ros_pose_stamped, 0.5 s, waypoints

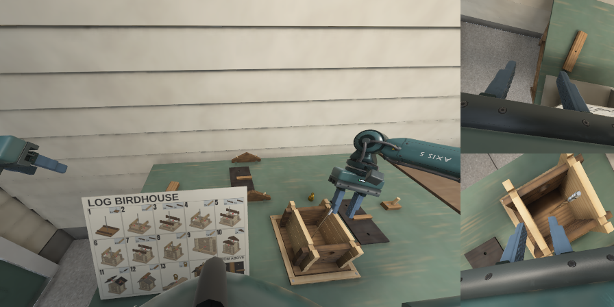R 338 -359 178, -40 24 -88, 31 94 12, 34. L 428 424 328, 47 -1 -88, -2 -100 0, 63. Base. Head -5 38. Camera 115 -7 590, 78 -7 -62, -9 -100 0
right_pose: {position: {x: 0.3379, y: -0.3586, z: 0.1776}, orientation: {x: -0.142, y: -0.960, z: -0.095, w: 0.220}}
right_gripper: {position: 0.0341}
left_pose: {position: {x: 0.4279, y: 0.4236, z: 0.3276}, orientation: {x: 0.971, y: -0.008, z: 0.241, w: 0.002}}
left_gripper: {position: 0.0625}
base: {forward: 0.0000, left: 0.0000, turn_left: 0.000}
head: {pan: -0.088, tilt: 0.664}

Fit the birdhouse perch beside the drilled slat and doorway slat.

right_pose: {position: {x: 0.3653, y: -0.3725, z: 0.1828}, orientation: {x: -0.444, y: -0.838, z: -0.259, w: 0.184}}
left_pose: {position: {x: 0.4277, y: 0.4234, z: 0.3277}, orientation: {x: 0.971, y: -0.007, z: 0.241, w: 0.002}}
base: {forward: -0.0001, left: -0.0001, turn_left: 0.000}
